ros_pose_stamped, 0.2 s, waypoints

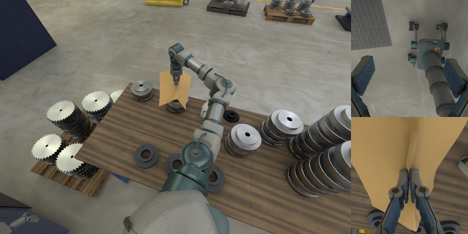R 341 -700 234, 1 -3 -100, -90 -44 0, 2. L 465 228 228, 0 0 -100, 0 -100 0, 96. Base. Head -63 55. Camera 20 -68 866, 26 -51 -82, -89 -46 0
right_pose: {position: {x: 0.3410, y: -0.7000, z: 0.2336}, orientation: {x: 0.848, y: -0.531, z: 0.011, w: 0.010}}
right_gripper: {position: 0.0015}
left_pose: {position: {x: 0.4653, y: 0.2285, z: 0.2278}, orientation: {x: 1.000, y: -0.001, z: 0.000, w: 0.001}}
left_gripper: {position: 0.0960}
base: {forward: 0.0000, left: 0.0000, turn_left: 0.000}
head: {pan: -1.092, tilt: 0.961}

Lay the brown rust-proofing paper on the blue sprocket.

right_pose: {position: {x: 0.3360, y: -0.7068, z: 0.1905}, orientation: {x: 0.845, y: -0.534, z: -0.001, w: 0.003}}
left_pose: {position: {x: 0.4656, y: 0.2284, z: 0.2277}, orientation: {x: 1.000, y: -0.001, z: -0.001, w: 0.002}}
head: {pan: -1.091, tilt: 0.960}
